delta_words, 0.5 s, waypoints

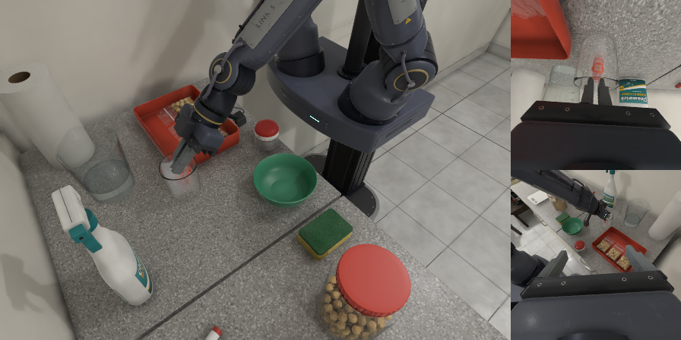R -64 245 790, -9 58 -81, -99 -2 10, 110. L -178 488 425, -57 74 -34, 51 0 -86, 7. Camera 579, -2 77 64, 100 2 0

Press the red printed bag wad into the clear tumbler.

R right 0 tipaway 0 L up 7 open 26
